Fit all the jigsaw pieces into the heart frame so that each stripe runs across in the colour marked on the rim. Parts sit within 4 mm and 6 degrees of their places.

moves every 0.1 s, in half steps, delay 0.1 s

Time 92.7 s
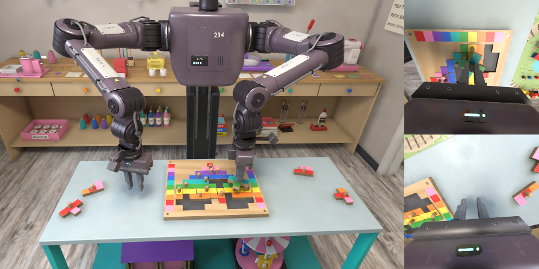C531 R448645409500600500402500517024e404542459 L532642422500600500503500400010e592546456

R377498474499488502500e470510526 L453498534500458500500e465494488
R379498474499490502500 L456502532500464500500e467496489
R382504478499490502500e484522514 L464504527500470500500e473508490
R400506479499492502500e492522505 L477510518501480503500e484514495
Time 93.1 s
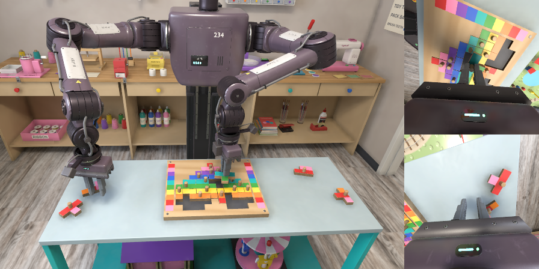C531 R420645403500600500400500509024e396544466 L521643429500600500533500406010e585545454

R421512486500494500500 L492516509501490503500
R459510491 L501516506500496500500
R485506498499498502500 L503510502
L502504501
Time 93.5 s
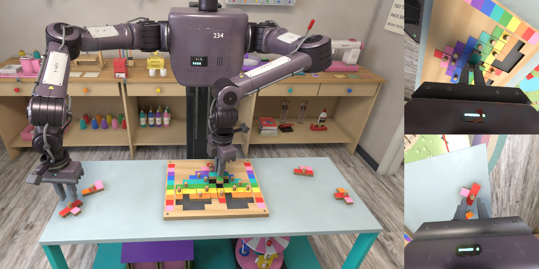C531 R402648399501600500400501505024e395547467 L518646431500600500542500409010e583547453

R501500503 L501500503
hold
hold
hold
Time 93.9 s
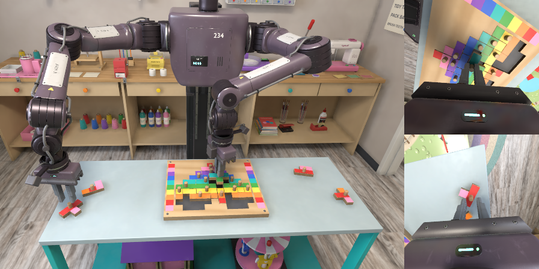C531 R402649399500600500400500504024e395547467 L518646431500600500542500409010e582548453

hold
R505496503 L503498502
L506498502
hold
R502498504
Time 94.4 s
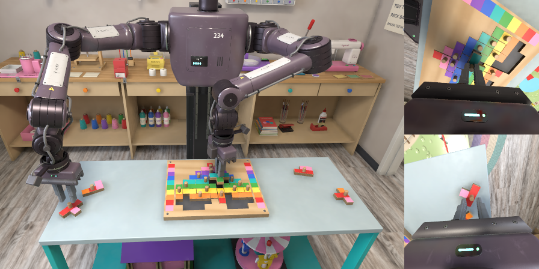C531 R402648399500600500400500504024e395547467 L518646431500600500542500409010e583548453

hold
hold
R501506503 L501508503
R501514503 L499518502
R502520501 L502518501
